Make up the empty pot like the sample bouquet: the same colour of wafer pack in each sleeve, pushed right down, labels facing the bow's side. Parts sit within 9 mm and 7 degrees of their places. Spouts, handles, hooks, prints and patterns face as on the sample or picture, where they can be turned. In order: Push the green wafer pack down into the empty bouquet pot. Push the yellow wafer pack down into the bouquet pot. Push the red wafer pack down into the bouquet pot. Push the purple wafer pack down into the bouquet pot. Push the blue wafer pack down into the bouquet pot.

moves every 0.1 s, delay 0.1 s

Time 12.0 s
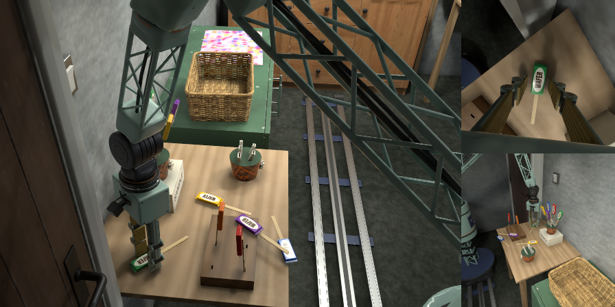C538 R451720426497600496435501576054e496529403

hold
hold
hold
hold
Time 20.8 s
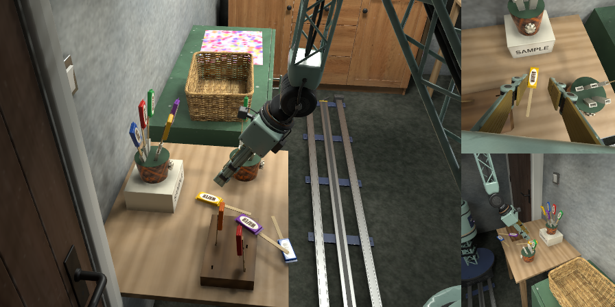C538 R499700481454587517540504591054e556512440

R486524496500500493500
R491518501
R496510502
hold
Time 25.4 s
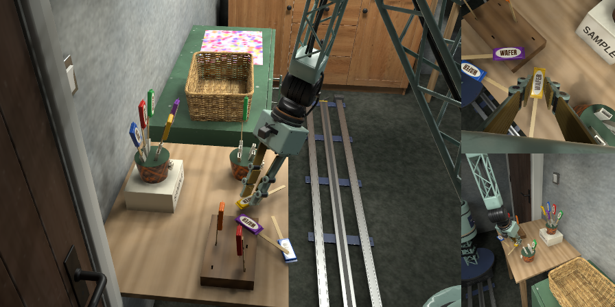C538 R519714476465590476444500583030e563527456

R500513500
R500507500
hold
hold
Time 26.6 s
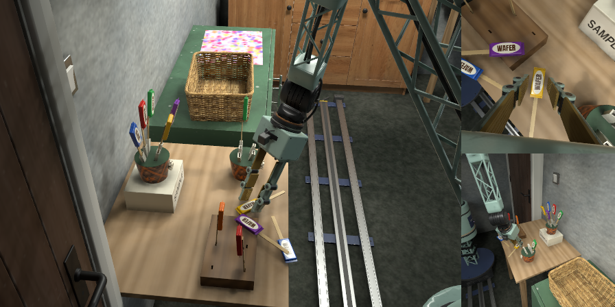C538 R519718476465591476444500583048e562530459

R500494497511503496500
R499497495514503494500
R499499495516502492500
R500500495515502489500
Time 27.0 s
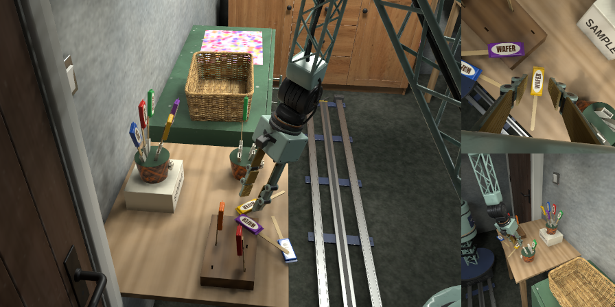C538 R519715475469595492446490584054e560523452

R500500496514501486500
R499499498512501484500
R500500498511500484500
R500500499511499484500
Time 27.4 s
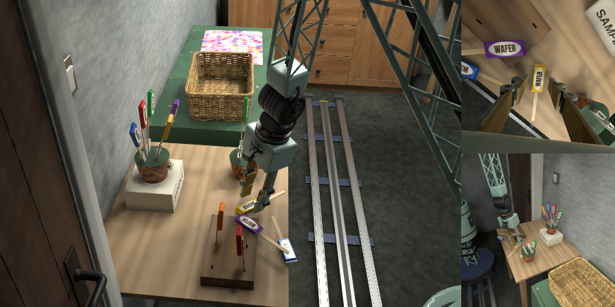C538 R519715474487599510446484582054e548518441

R500500499511499484500
R498500499510500483500
R497500499509501482500
R496500500507502481500
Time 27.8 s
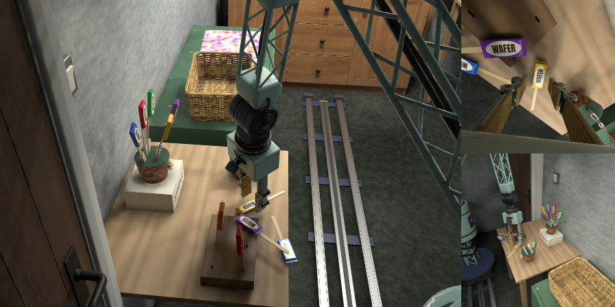C538 R519715474508597523441485580054e533518432

R494500500506503481500
R494501500504504482500
R493502500502503484500
R494502500501502488500
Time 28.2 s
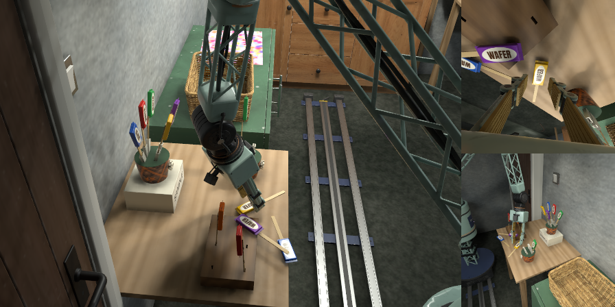C538 R518714474532590528442495582054e517524425

R495502500501502492500
R498501500501501496500
hold
hold
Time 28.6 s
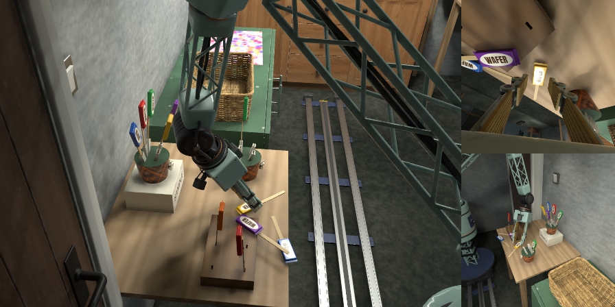C538 R516715474541587528444500583054e510530424

R502504501
R504508502
R505510503
R504509503
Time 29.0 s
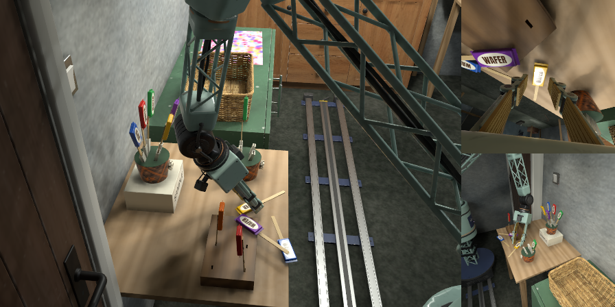C538 R517717474541587528444500583054e509531424

R502505502
R501502501
hold
R500500500500500500475
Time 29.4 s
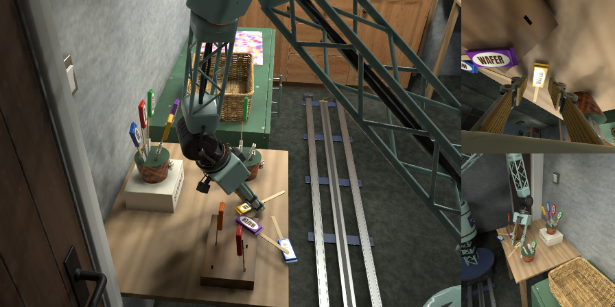C538 R518719475541587528444500583054e509533426

hold
hold
hold
hold
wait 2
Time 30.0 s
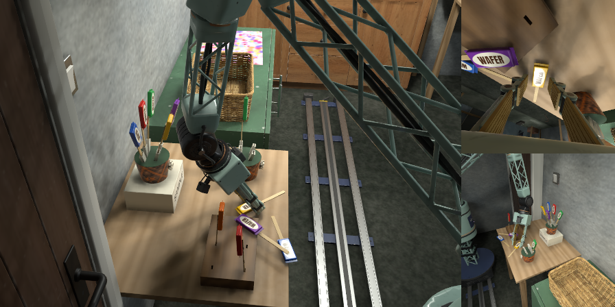C538 R518719475541587528444500583048e509533426

hold
hold
hold
R500493500
R500484500
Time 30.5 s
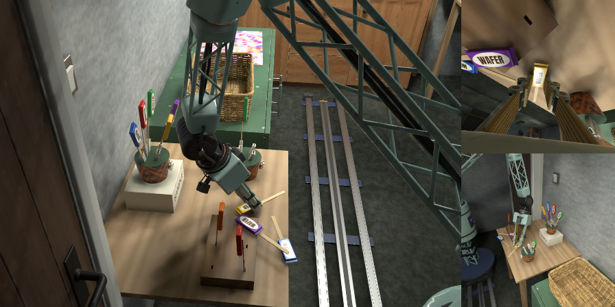C538 R518719475541587528444500583030e509533426

R501475501500500503500
R503471503500501507500
R506472505499502513500
R509476506499503517500
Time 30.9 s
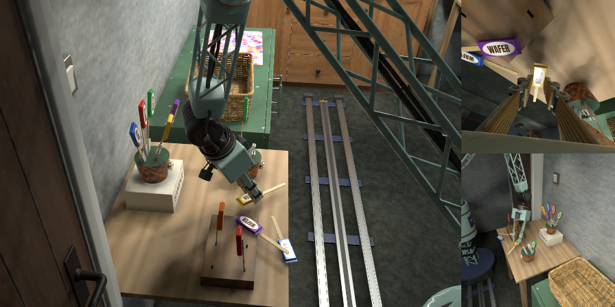C538 R519708475536589529444496583030e515524423

R510480508498503520500
R509481508498503521500
R509482508497503521500
R508483507497504521500
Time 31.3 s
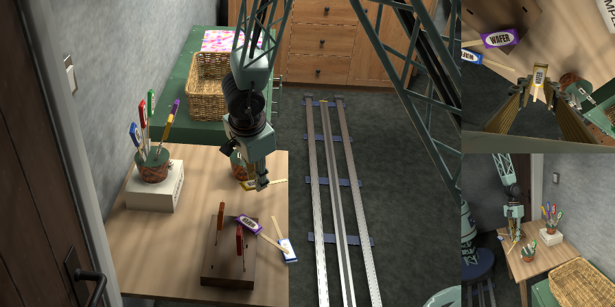C538 R522700479511596526451483585030e535510424

R508483508497504520500
R508484507497504520500
R508485507497503520500
R509486506497503520500
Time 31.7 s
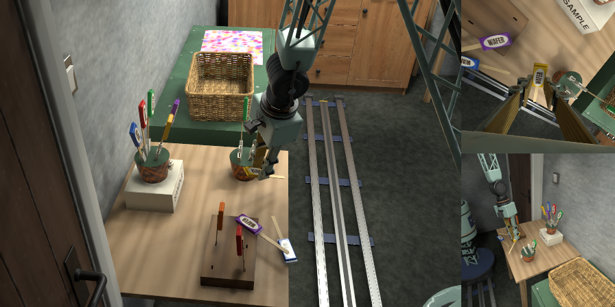C538 R525693482486596523462474588030e555501426

R508486508497503520500
R509486507497503520500
R509485508497503520500
R509484509497503520500
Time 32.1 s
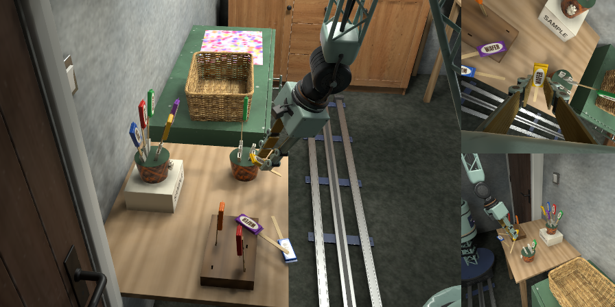C538 R529686485461590521474468591030e572498430

R509484509496502520500
R509484509496502520500
R509484509495502520500
R509484510495501520500
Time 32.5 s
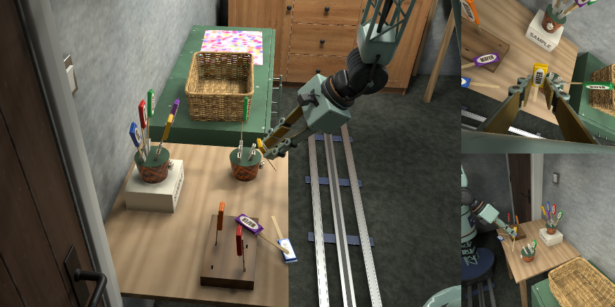C538 R532679488440578519486467593030e587500437

R509484511496501521500
R508484511496501521500
R508485511496501520500
R508485512495501520500
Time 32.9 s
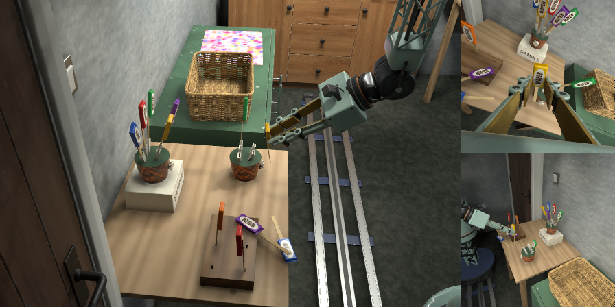C538 R535672492421560516497470595030e601507446

R509486512495501521500
R509487513496501521500
R508490513496501521500
R506492512496501519500
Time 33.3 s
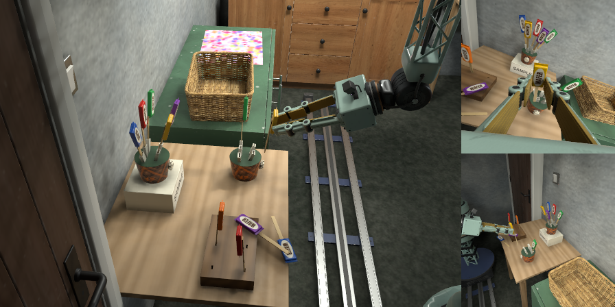C538 R539666497409538514505477597030e613517456

R503501511497501515500
R499510509498500511500
R496516507
R496515505
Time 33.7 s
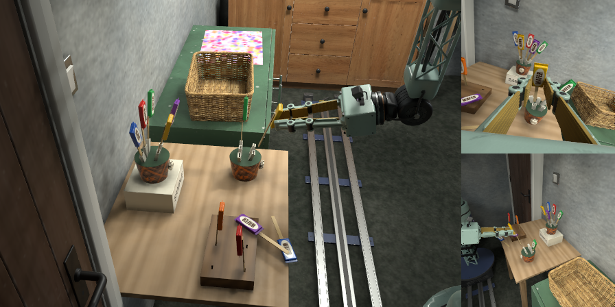C538 R540667501403522513509483598030e619530466

R497509501500501501500
hold
hold
hold
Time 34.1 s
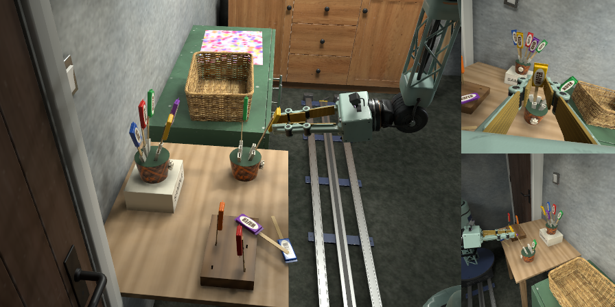C538 R539670502403520513510483598030e619536470

R498503501
R496507502
R496510503
R497510503501501500500
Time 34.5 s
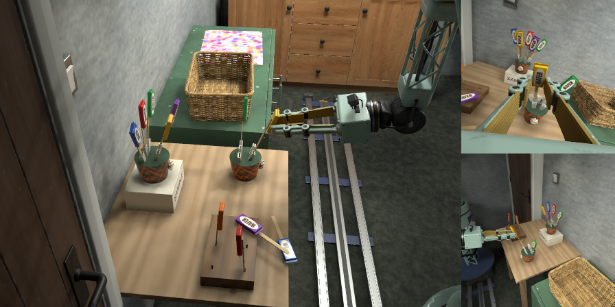C538 R538672502403521513510483598030e618537471

R496511502
R495514502
R495515503
R496515504
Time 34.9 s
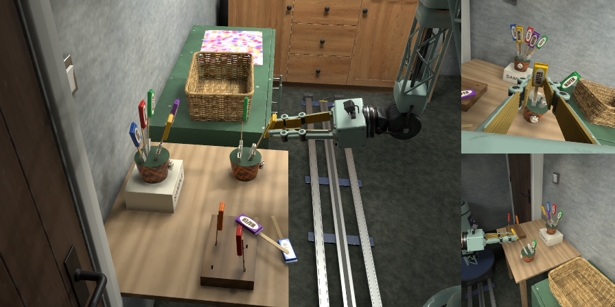C538 R536676503403520514510482598030e617542474

R496512503
R497509502
hold
hold
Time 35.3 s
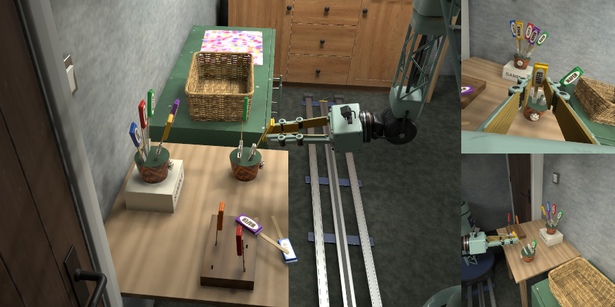C538 R535681504403520514510482598030e616547476

R499501500
hold
R499501501500500499517
hold
hold
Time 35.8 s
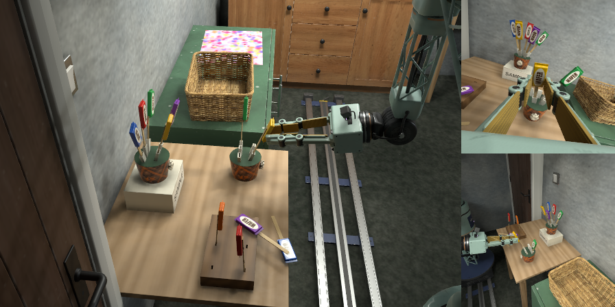C538 R535681504403520514511482598031e616547477

R500500499500500500500
R501499499
R507498499
R514497498
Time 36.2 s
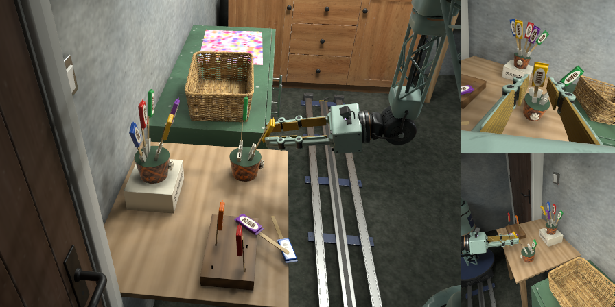C538 R535681504403520514510482598047e616547476

R526495496
R531493494499500499506
R525490486497499494500
R512490478495498488500
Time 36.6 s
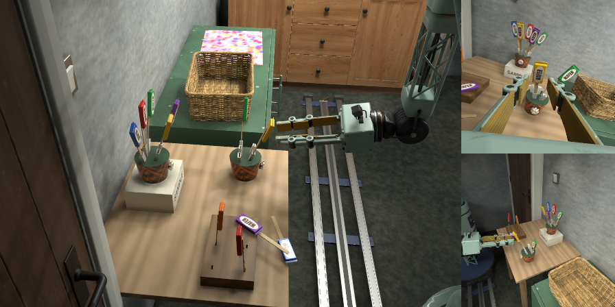C538 R544679503403521515511482598048e624544474

R500488471494497483500
R495488469493497481500
R490488467492497480500
R487489467492497479500
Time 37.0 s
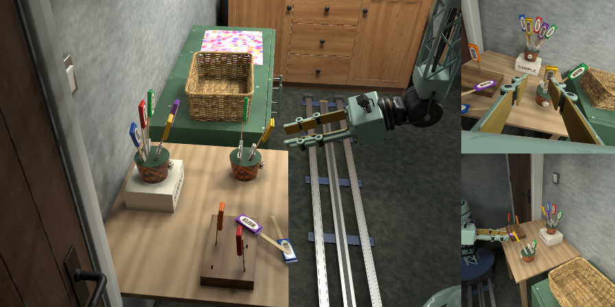C538 R547674492409540511506488599053e621525462

R484489467492497479500
R481488466493497479500
R480488465494497479500
R479488464494498479500
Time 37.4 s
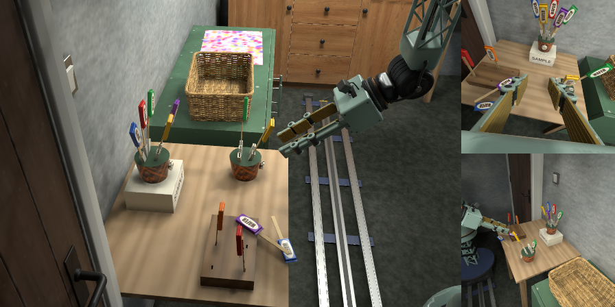C538 R541670479423564503502497600053e606503442

R479489463494499479500
R478490462495499480500
R478491462496499481500
R479493462497499482500
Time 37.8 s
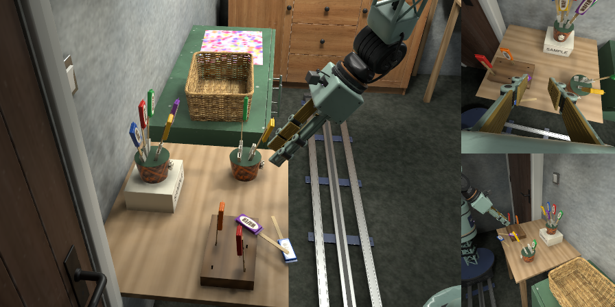C538 R533665464444583497501504600053e590487420

R480495463498499484500
R481496463498500486500
R482497465498501487500
R483498466499501488500
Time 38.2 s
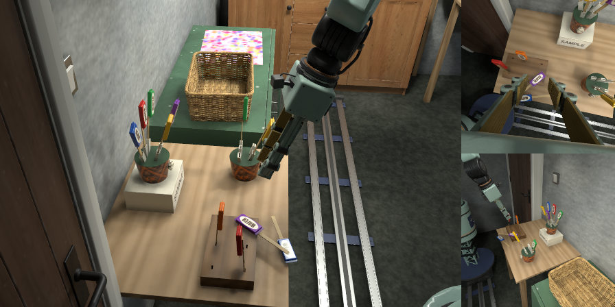C538 R524663448464593495502506600053e577480402

R483500467499500488500
R484501467500500489500
R484501466500501489500
R485502465500501489500
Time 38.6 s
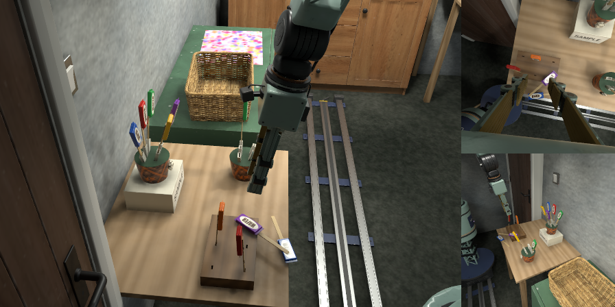C538 R517663435481598496504505600053e567477390

R484504465501501489500
R484506464501501489500
R487511467501501490500
R490519474501501492500
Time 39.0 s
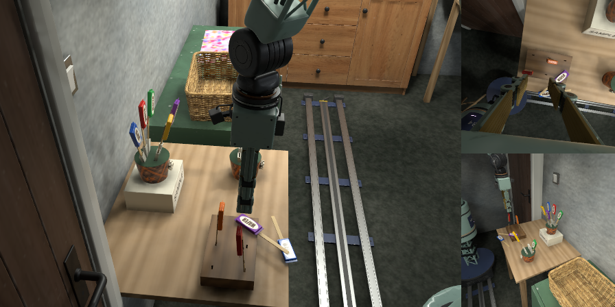C538 R511664420497600499507502600053e556477381

R494522484500501495500
R498520493
R501513499
hold
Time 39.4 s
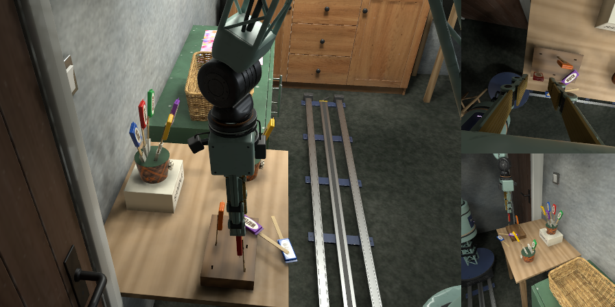C538 R508672412506600501508499600053e545482380

R500501500
hold
hold
hold
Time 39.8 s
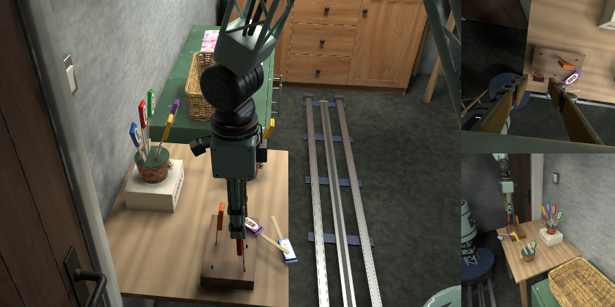C538 R508674412505600500508500600053e544483382

R501508500
R501516501500501500500
R501524501
R501525500
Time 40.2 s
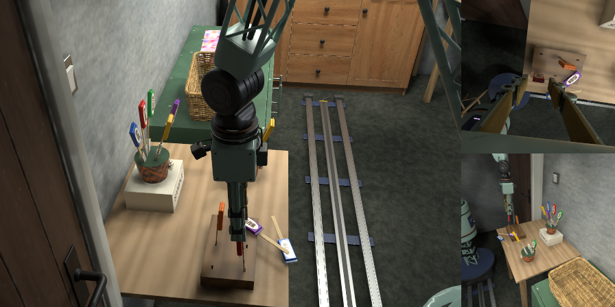C538 R508677412505600500508500600053e542484384

R501522500
R501517500501500500500
R501509499
hold
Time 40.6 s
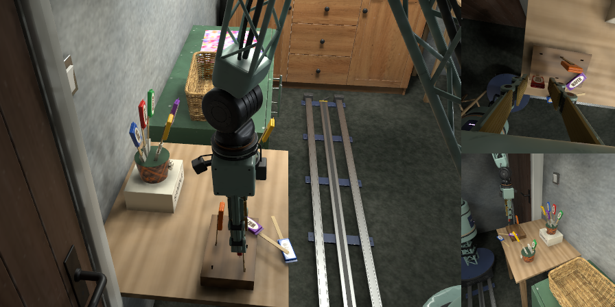C538 R509686413506600499509500600053e535490389

R500499500
R500499501500500500476
hold
R500500500
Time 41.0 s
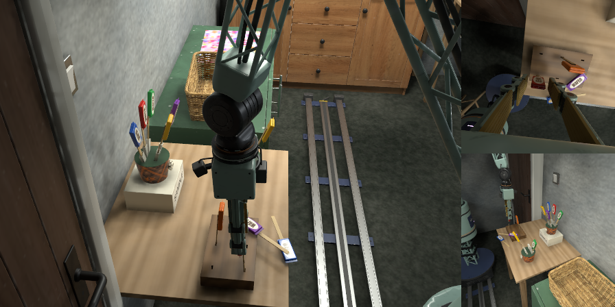C538 R508687413505600500509499600053e534490390

hold
hold
hold
hold
